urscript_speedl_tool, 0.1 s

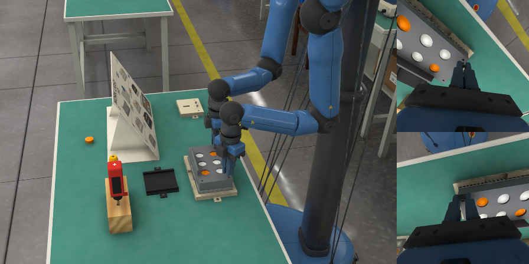R 76 1013 1442, -1 100 0, 20 0 -98, 16. L 109 991 1253, 0 100 1, 67 1 -74, 8. Base. Camera 1089, 1 56 83, 100 -1 0

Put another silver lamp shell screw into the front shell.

speedl(in_tool([0.002, 0.004, -0.005, 0.00, 0.00, 0.00]), a=5) # right
rq_move(193) # right
speedl(in_tool([0.000, 0.000, 0.000, 0.00, 0.00, 0.00]), a=5) # left
rq_move(254) # left
set_base([0.000, 0.000, 0.00])
